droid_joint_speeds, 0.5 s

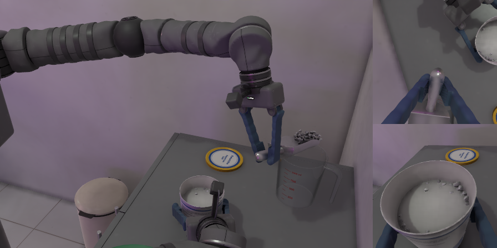R joints 69 15 -79 50 -68 81 -113, 607 71 913, -24 86 -46, 96 27 0, 108. L joints 97 13 -84 46 -117 98 -124, 748 78 1085, 23 -22 -95, -75 58 -32, 14. Camera 668 -581 1570, -13 84 -53, 99 15 0

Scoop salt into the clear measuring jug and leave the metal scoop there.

[0.00, 0.00, 0.00, 0.00, 0.00, 0.00, 0.00, 0.17, 0.00, -0.02, 0.00, -0.04, 0.00, 0.00, -0.02, 1.00]
